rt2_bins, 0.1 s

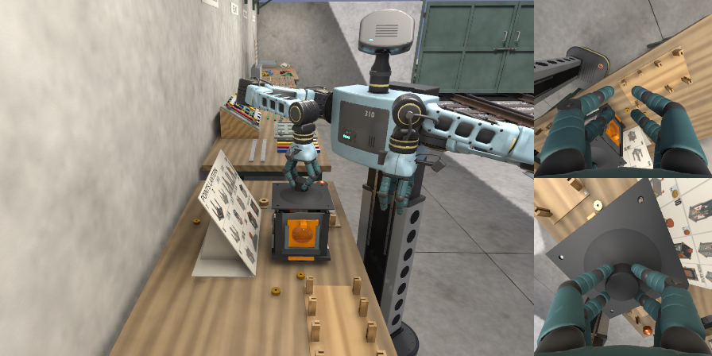R 338 -28 238, 0 0 -100, 37 -93 0, 21, tips 19 -19 130, 19 18 130, -19 19 131, -19 -20 130. L 325 293 296, 0 0 -100, 93 37 0, 22, tips 19 19 131, 19 -19 131, -19 -19 131, -19 19 131. Base. Camera 998 726 676, -53 -75 -39, -82 58 0

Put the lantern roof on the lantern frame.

0 129 128 126 128 128 128 240 128 128 128 128 128 128 128 128 128 128 128 128 128 128 128 128 128 128 205 128 128 128 128 128 128 128 128 128 128 128 128 128 128 128
